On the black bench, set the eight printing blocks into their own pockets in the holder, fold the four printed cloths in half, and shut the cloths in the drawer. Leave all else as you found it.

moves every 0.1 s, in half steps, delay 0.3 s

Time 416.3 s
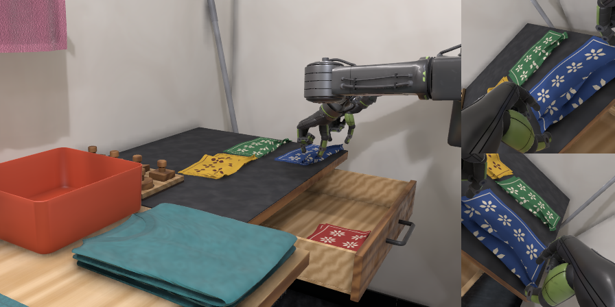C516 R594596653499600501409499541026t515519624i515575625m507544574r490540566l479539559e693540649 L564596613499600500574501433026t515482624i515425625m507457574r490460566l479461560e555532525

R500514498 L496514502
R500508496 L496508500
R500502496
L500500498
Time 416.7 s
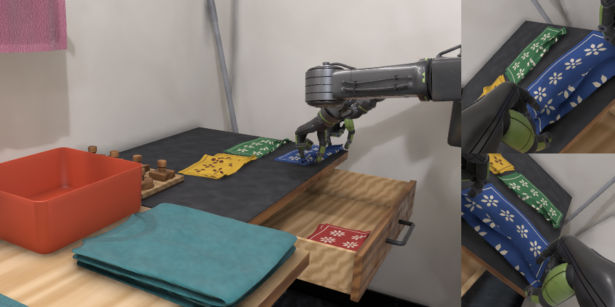C516 R594601653499600500409499541026t515519624i515575625m507544574r490540566l479539559e693541649 L563601614499600500574501433026t515482624i515425625m507457574r490460566l479461560e556535526

hold
hold
R500500498 L500500498
R500502498 L500504498
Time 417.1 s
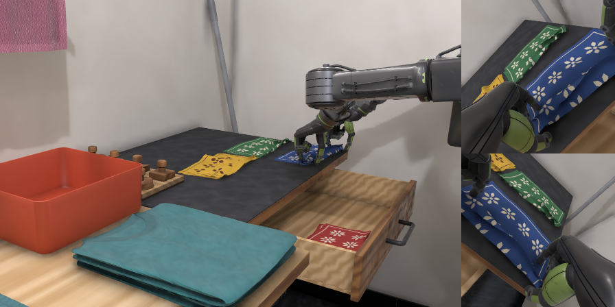C516 R594602653499600501409499541026t515519624i515575625m507544574r490540566l479539559e693542649 L563602614499600500574501433026t515482624i515425625m507457574r490460566l479461560e556536526

R500502498 L500504498
hold
Li500499501
hold
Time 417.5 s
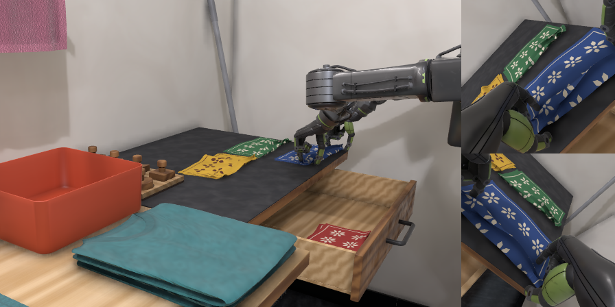C516 R594603653499600501409499541026t515519624i515575625m507544574r490540566l479539559e693542648 L562603614499600500574501433025t515482624i515425625m507457574r490460566l479461560e556536526

Rt500506500i500495500 L500500498500500500500t500495500i500504500
L500498498i500505500
Ri500495500 Li500505500
Rt500504500i500495500 L502496496t500496500i500505500
Rt500504500i500495500 Li500506500
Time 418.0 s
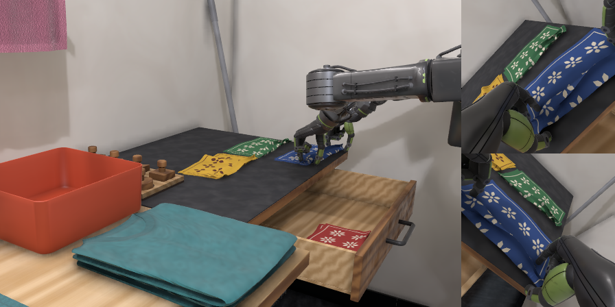C516 R594603653499600501409499541022t515522624i515573625m507544574r490540566l479539559e693542648 L562603614498600501574502433022t515479624i515427625m507457574r490460566l479461560e556536526

Rt500504500i500495500 Lt500497500i500506500
Rt500504500i500495500 Lt500496500i500506500
Rt500504500i500495500 Li501506500
Rt500504500i500494500 Lt500496500i501506500
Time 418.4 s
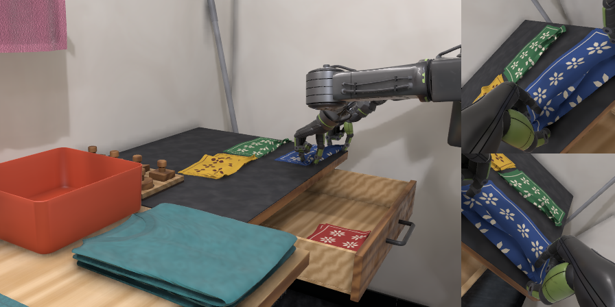C516 R594603653499600501409499541014t515527624i515567625m507544574r490540566l479539559e693542648 L563603614499600501574501433015t515475624i515433626m507457574r490460566l479461560e556536526

Rt500504500i501494500 Lt500496500i501506500
Rt500504500i501494500 Lt500496500i501506500
Rt500504500i501493500 Lt500496500i501507500
Rt500505500i501493500 Lt499496500i500507499
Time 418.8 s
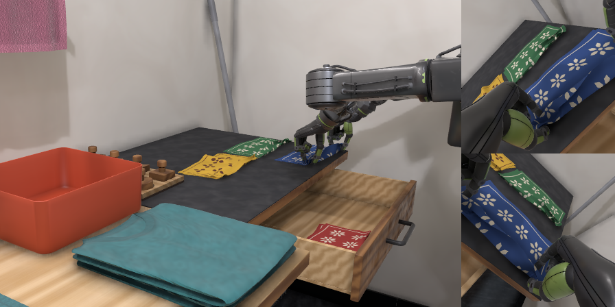C516 R594603653499600501409499541006t515532624i515561626m507544574r490540566l479539559e693542648 L563603614499600501574501433008t515471624i516439626m507457574r490460566l479461560e556536526

Rt500505500i501492499 Lt500496500i501509498
Rt500505500i501492498 Lt500495500i501508498
Rt500505500i501493498 Lt500495500
Rt500507499 Lt500494500
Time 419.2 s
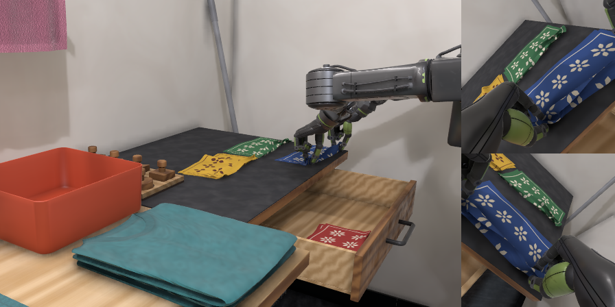C516 R594603653499600501409499541000t515536625i516556627m507544574r490540566l479539559e693542648 L562602614498600501574502433001t515467624i516444626m507457574r490460566l479461560e556536526

Lt499493499i500501499
Rt501513496i502488496m500500498r500500498l500500499 Lt500494498i501505498
Rt502518493i503482493m500500497r500500497l501500497 Lt500488496i502513496m500500498r500499498l500500498
Rt502519492i503481492m500500497 Lt501483494i503519493m500500497r500500497
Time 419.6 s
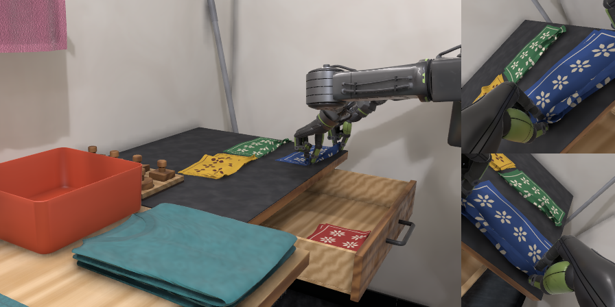C516 R594603653499600501409499541000t515538626i517553626m507544574r490540566l479539559e693542648 L563602614499600501574501433000t515464625i516447626m507457574r490460566l479461560e556536526

Rm500500497r500500497l501501497 Lt501482493i503519492m500500497r500500497l501500497
Rm500500497r500500497 Lm500500497r500500497
Rm500500497l500500498 Lm500500497r500500497l501499497
Rm500500497r500500497l500500498 Lm500500497r500500497
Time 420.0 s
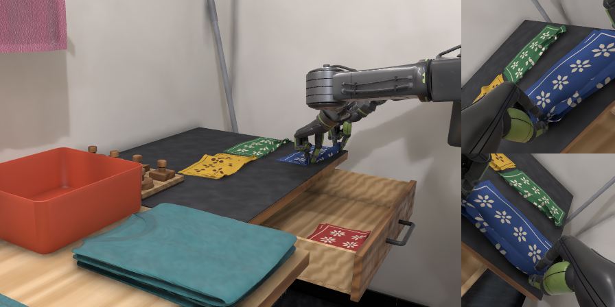C516 R594603653499600501409499541000t515538625i517552626m507544571r490540563l479539557e693542648 L563603614499600501574501433000t517463625i520448626m507457572r490460564l479461558e556536526

Rm500500497l500500498 Lm500500497r500500497l500500498
R500492498m500500497r500501497l500501498 L500492498m500500497r500500497l500500498
R500480498498500498500m500500497l500501498 L500480498498500496500m500500497l500500498
R498466498498500496500 L500466496497500494500m500500497r500499498l500499498
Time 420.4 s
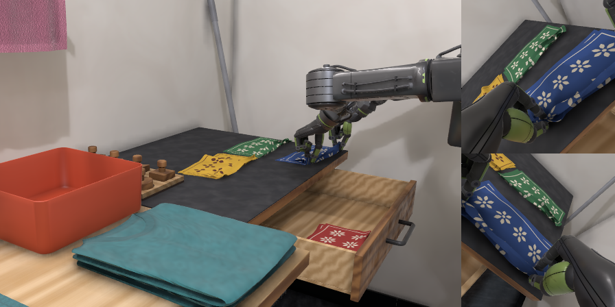C516 R594603653499600501409499541000t515538625i517552626m507544567r490540560l479540554e693542648 L563603614499600501574501433000t517463625i521448626m507456568r490460560l479460555e556536526

R498456498497500494500m500501498r499501499l500501499 L498456496497500494500m500499498
R497450496497500494500r499501499 L499450494497500494500m500499498l500499499
R495448495495498491500 L499446494497500494500m500499499r499499499l500499499
R495446495495498491500r500501499 L499444494495498493500
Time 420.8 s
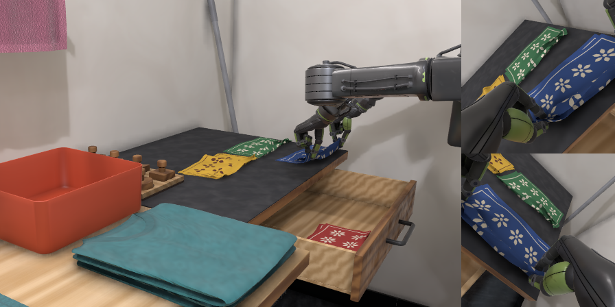C516 R593598653501600499409501541000t515538625i517552626m507544564r491541557l479541552e692541649 L563598614502600499574498433000t517463625i521448626m507456564r491459558l479460552e555534526

R494444497497498494500 L501444494495498493500r499499499
R496444498497498494500r500501499e483476506 L501444492497500494500r500498499
R497446496497500494500 L499444492497500494500
R495446493497500494500 L497444492497498494500
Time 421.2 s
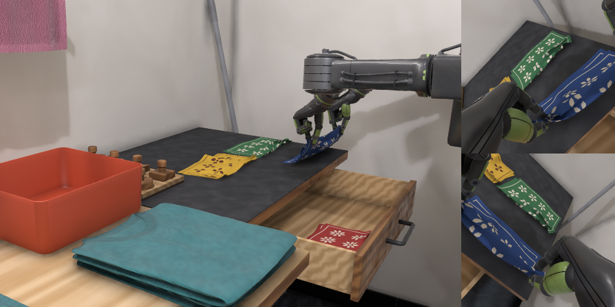C516 R593587653507600496409508540000t515538625i517552626m507545563r490542556l478542551e689538650 L562586613507600496574492434000t517463625i521448626m507455563r490458557l478459551e554528525

R495444493497498496500 L499444492497498494500
R495446491497498496500 L500448484495500493500
R494450483497498494500 L497452473495498493500
R492462469497498494500 L497464461497498496500
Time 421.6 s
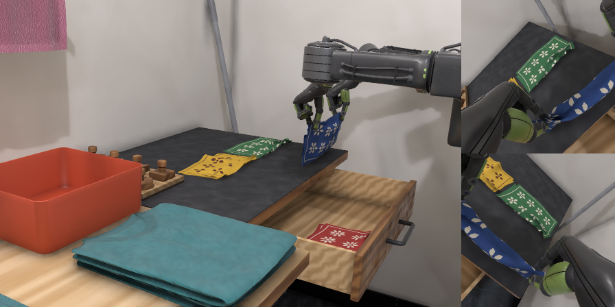C516 R592575652511599494409513539000t515538625i517552626m507545563r490543556l478542551e685533651 L563574612512599494574487435000t517463625i521448626m507455563r490457556l478459551e553521524

R491476455497500494500 L498480451498498496500
R492488447497500496500 L498494445498500496500
R492496447498498498500 L497498443496500498500
R492500447498498498500 L496500445496500498500
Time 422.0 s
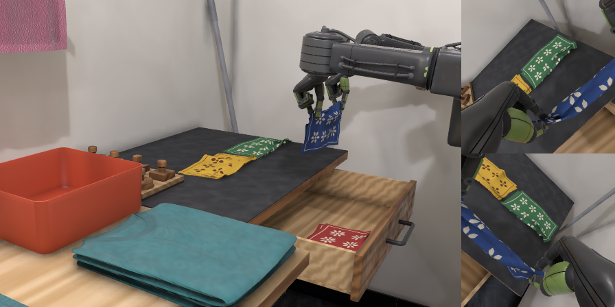C516 R590566647516598491409518538000t515538625i517552626m507545563r490543556l478542551e681531652 L562566605516598491575482436000t517463625i521448626m507455563r490457556l478459551e551516520

R492502447498500496500 L498500445498498498500
R492500447498500496500 L499500443498498496500
R493500445498498498500 L497500443
R493500445496498498500 L497502443496500498500
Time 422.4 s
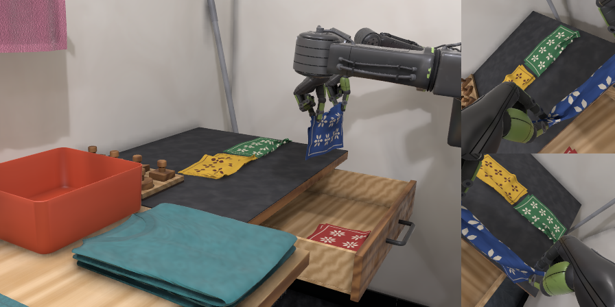C516 R589566636518598490409521537000t515538625i517552626m507545563r490543556l478542551e676531651 L562566593518598489574479436000t517463625i521448626m507455563r490457556l478459551e547516511

R493502445 L497502443496500498500
R492500451498500498500e472494497 L496500449498500496500
R493500455498498496500e474496497 L498500453
R495498461 L499500460498498498500
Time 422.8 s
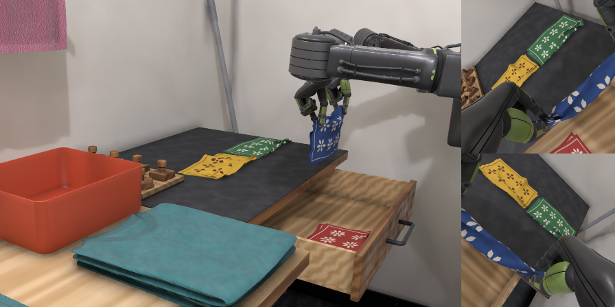C516 R587566624520597488409523536000t515538625i517552626m507545563r490543556l478542551e670532651 L561566581520597488575477438000t517463625i521448626m507455563r490457556l478459551e543516500

R498498469 L500498470
R500498482498500500500 L500498482
R501498492 L501498492
L500498498498500500500
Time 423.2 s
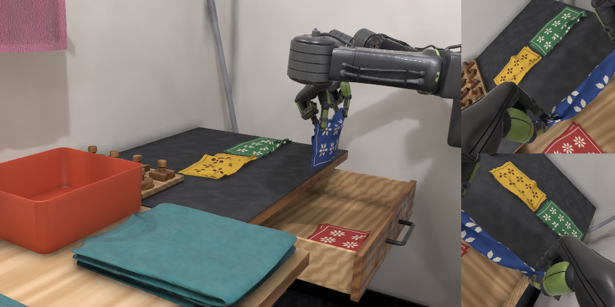C516 R586567615522597487410525535000t515538625i517552626m507545563r490543556l478542551e664531650 L561567572522597488575475438000t517463625i521448626m507455563r490457556l478459551e542517491

hold
hold
hold
hold
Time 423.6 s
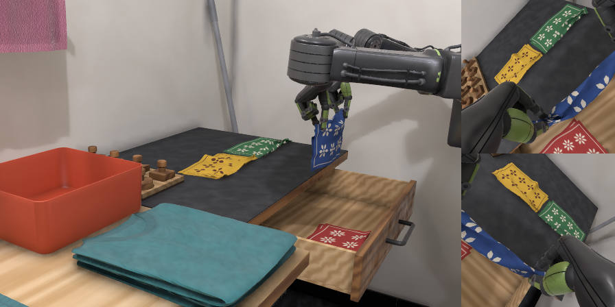C516 R586567614522597487410526534000t515538625i517552626m507545563r490543556l478542551e663532649 L560567571522597487575474439000t517463625i521448626m507455563r490457556l478459551e541517489

hold
hold
hold
hold
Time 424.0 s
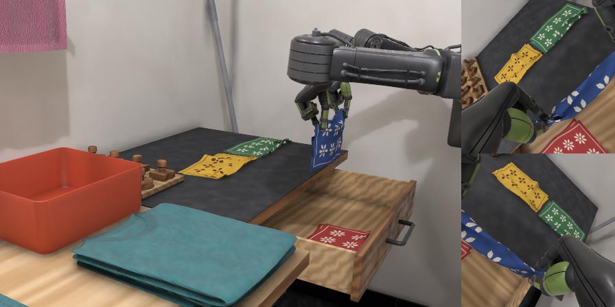C516 R586567614522597487410526534000t515538625i517552626m507545563r490543556l478542551e663532649 L560567571522597487575474439000t517463625i521448626m507455563r490457556l478459551e541517489

hold
R502512500 L502512498
R500528500 L502528498
R500542498 L500542498
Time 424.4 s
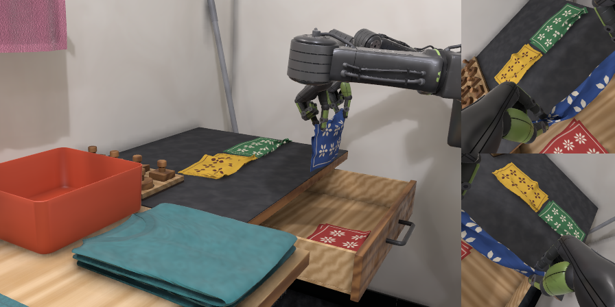C516 R586567614522597487410526534000t515538625i517552626m507545563r490543556l478542551e663532649 L560567571522597487575474439000t517463625i521448626m507455563r490457556l478459551e541517489

R500550498 L498550498
R500556498 L500558498
R500560498 L500560498502500500500
R500562498 L500560498
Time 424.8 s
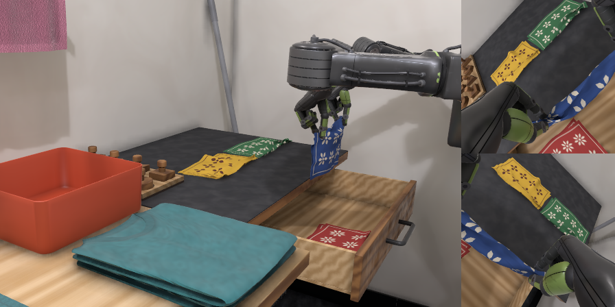C516 R586574614522597487410526534000t515538625i517552626m507545563r490543556l478542551e663535649 L560574571522597486575474439000t517463625i521448626m507455563r490457556l478459551e541520489

R502560498 L500560498
R502554498 L502556498
R500548500e502514496 L502546500
R500536498 L500536500
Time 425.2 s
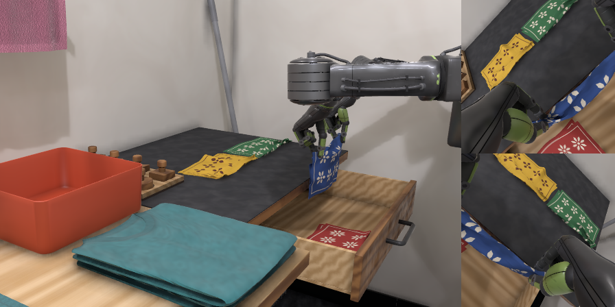C516 R585588614523596486410526534000t515538625i517552626m507545563r490543556l478542551e665541648 L560588571522597487575474438000t517463625i521448626m507455563r490457556l478459551e541527489

R502524498 L502526498
R507516495 L507516495
R513510491 L513510490
R520510486502500500500 L520510486
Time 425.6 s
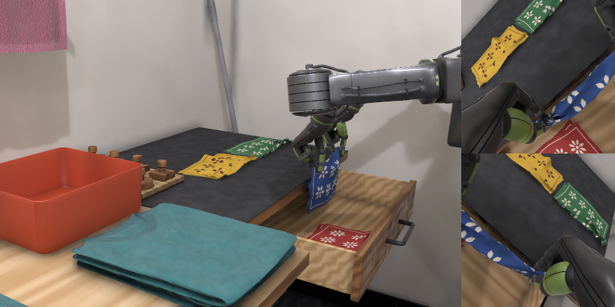C516 R585598614523596486410526534000t515538625i517552626m507545563r490543556l478542551e666544647 L560598571522597487575474439000t517463625i521448626m507455563r490457556l478459551e542533490

R524514485 L524514485
R526520483 L526520483
R528526483 L526524483
R528528483 L528528483
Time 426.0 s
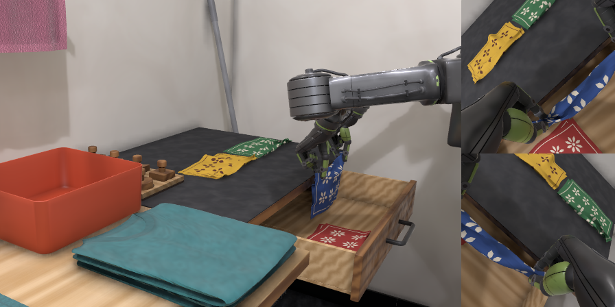C516 R588601612522597487410525534000t515538625i517552626m507545563r490543556l478542551e668546647 L563601569522597487575475438000t517463625i521448626m507455563r490457556l478459551e542535489

R528528483 L528528483
R528528481 L528528481
R528528481 L528528481
R528526483 L528528481
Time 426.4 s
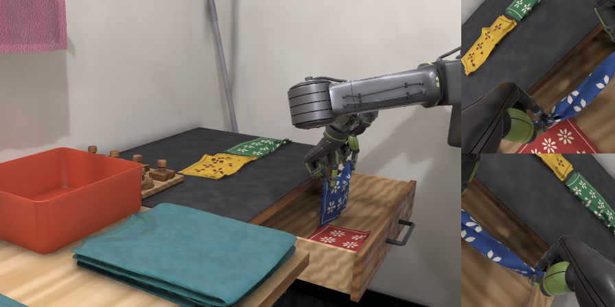C516 R594607609522597487410525534000t515538625i517552626m507545563r490543556l478542551e672549647 L569607565522597487575475438000t517463625i521448626m507455563r490457556l478459551e543539489

R528526483 L528528483
R528528481 L528528483
R528528481 L528528483
R528528481 L528528481
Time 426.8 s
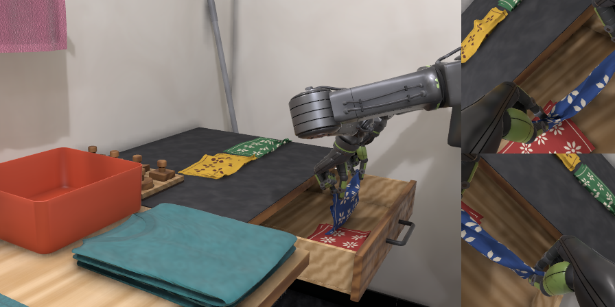C516 R600614605522597487410525534000t515538625i517552626m507545563r490543556l478542551e676552646 L575614562522597487575475438000t517463625i521448626m507455563r490457556l478459551e544543488

R528528483 L528528481
R528528483 L528526483
R528528483e510504497 L528528483
R528528483e511508495 L526528483
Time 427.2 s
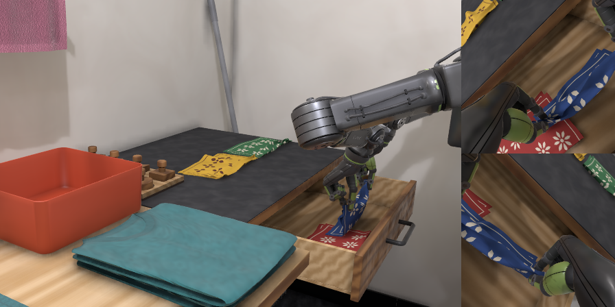C516 R606620602522597487410525535000t515538625i517552626m507545563r490543556l478542551e680555645 L581620558522597487575475438000t517463625i521448626m507455563r490457556l478459551e546548488

R526526483 L526528481
R524524483 L526524483
R522520486 L522520486
R517516490 L517516490
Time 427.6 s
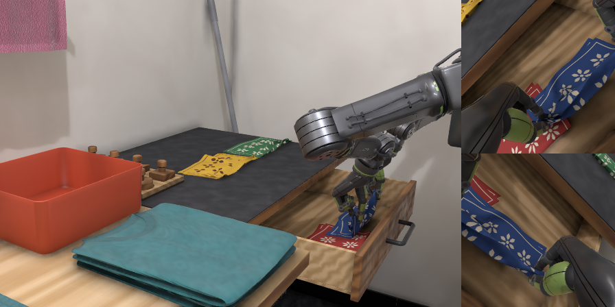C516 R612627598522597487410525534000t515538625i517552626m507545563r490543556l478542551e683557644 L587627555522597487575475438000t517463625i521448626m507455563r490457556l478459551e548554488

R513510491 L511512491
R507506493 L507506495
hold
hold
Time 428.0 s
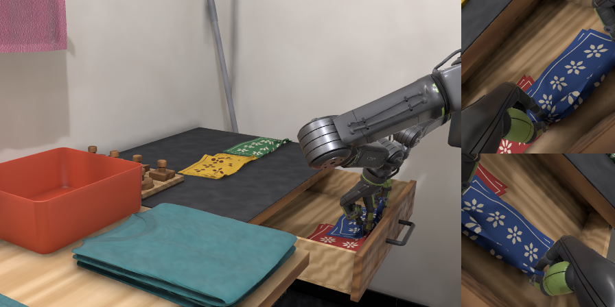C516 R617632596522597487410525535000t515538625i517552626m507545563r490543556l478542551e686559643 L592631552522597487574475438000t517463625i521448626m507455563r490457556l478459551e550558488

hold
hold
hold
L498498500
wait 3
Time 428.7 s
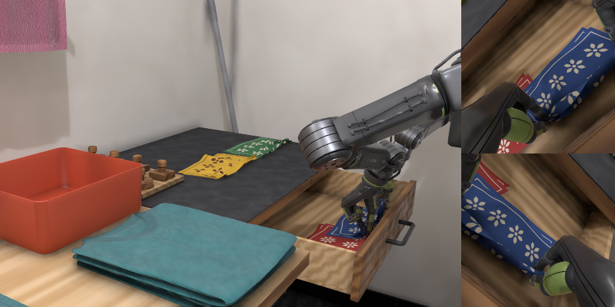C516 R617632595522597487410525535000t515538625i517552626m507545563r490543556l478542551e686560642 L592632552522597487574475438000t517463625i521448626m507455563r490457556l478459551e550559488

Rt501517494i502485494m500500501r500500501 Lt500484494i499516493m500500501r500500501l500500501
Rt500506497i500496498m500499505r500499504l501499503 Lt499494497i497506497m500501505r500501502l500500503
R500496500t500494499i499509500m500499508r500498508l501498507 Lt499505499i497491500m500501509r500501505l501502507
Rt500490500i499514500m500501507r500499506l500498505 Lt501509500i499486500m499499507r500502505l500501505
Rt500489500i499515499m500500506r500500502 Lt501510500i498485499m499500506
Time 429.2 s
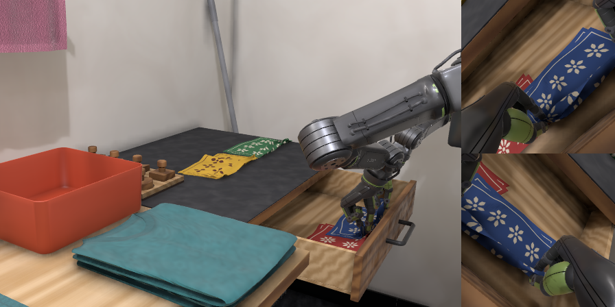C516 R617632595522597487410525534000t515538625i516552626m507545563r490543556l478542551e686560642 L592632552522597487575475438000t515463625i517448626m507455563r490457556l478459551e550559488

Rt500494500i499508500m500499504r500500502l500500502 Lt500506501i498492500m500500502r500500502l500500502
Rt500498500i499502500 Lt500502500i499498500m500500502r500500502
Rr500500502 Lm500500501r500500502
Ri500499500r500500502l500500501 Lt500499500r500500502l501500501
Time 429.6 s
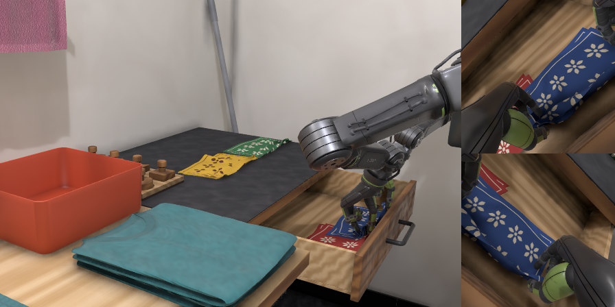C516 R617632595522597487410525534012t515528624i516566625m507544573r490541563l478539557e686560642 L592632552522597487574475438012t515472624i515435625m506456573r490459562l478460557e550559488

R502496498r500499501 L500496498r500500502
Rr500499501 L500494498l500501501
R500494498 L500494498r500501501l500501501
R498492498 L500492498r500501501
R498488500 L500488500
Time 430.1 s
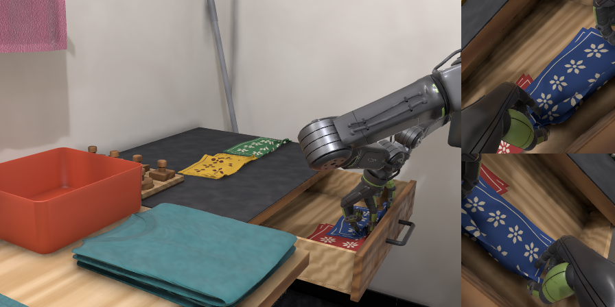C516 R617632595522597487410525534012t515527624i515566625m507543574r490541566l478539559e686560642 L592632552522597487574475438012t515472624i515434625m506456574r490459565l479460559e550558488

R498484500 L498484500
R500478500 L498480500
R498474500 L498474500
R496470502 L496470502
